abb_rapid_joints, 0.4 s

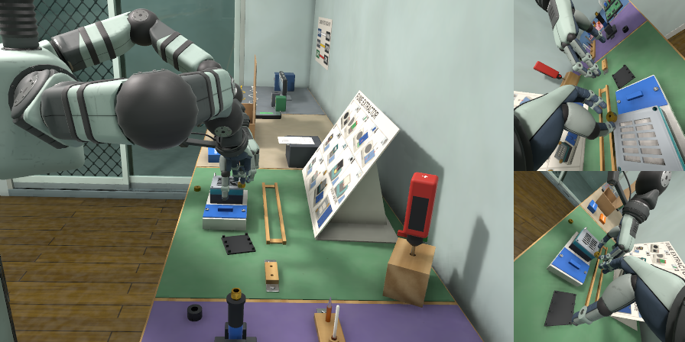R joints 139 76 45 136 48 0 -75, 394 -225 130, 1 0 -100, 72 69 1, 81, tips 13 -10 103, 20 90 104, 5 90 105, -8 34 55. L joints 114 0 52 82 13 -26 -78, 473 -126 103, 1 0 -100, 2 100 0, 26, tips 13 -20 105, 20 -58 105, 6 -59 105, -8 -34 55. Torso joints 715. Base. Camera -9 -966 495, 49 79 -36, 85 -52 3
T_ROB_R: MoveAbsJ [138.5,76.1,45.5,135.5,48.2,-0.3,-75.1], vmax, fine, tool0;
T_ROB_R: g_MoveTo 80.6;
T_ROB_R: Set_thumb [12.5,-10.3,103.0];
T_ROB_R: Set_index [20.1,89.6,104.1];
T_ROB_R: Set_middle [5.4,89.5,104.8];
T_ROB_R: Set_ring [-8.5,33.9,55.1];
T_ROB_L: MoveAbsJ [113.6,-0.1,52.1,82.5,12.8,-26.2,-78.1], vmax, fine, tool0;
T_ROB_L: g_MoveTo 25.7;
T_ROB_L: Set_thumb [12.6,-20.3,104.8];
T_ROB_L: Set_index [20.0,-58.5,105.2];
T_ROB_L: Set_middle [5.6,-58.6,105.4];
T_ROB_L: Set_ring [-8.3,-33.7,55.1];
Set_torso [714.6];
Set_base [0.0,0.0,0.0];

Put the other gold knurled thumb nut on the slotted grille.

T_ROB_R: MoveAbsJ [138.5,76.1,45.5,135.6,48.2,-0.3,-75.1], vmax, fine, tool0;
T_ROB_R: Set_thumb [12.6,-10.3,102.9];
T_ROB_R: Set_index [20.2,89.6,104.2];
T_ROB_R: Set_middle [5.3,89.7,104.8];
T_ROB_R: Set_ring [-8.4,33.9,55.2];
T_ROB_L: MoveAbsJ [114.4,1.2,52.0,84.4,12.9,-25.6,-77.8], vmax, fine, tool0;
T_ROB_L: g_MoveTo 28.4;
T_ROB_L: Set_thumb [12.6,-18.3,104.8];
T_ROB_L: Set_index [20.0,-60.5,105.2];
T_ROB_L: Set_middle [5.6,-60.6,105.4];
T_ROB_L: Set_ring [-8.3,-33.5,54.9];
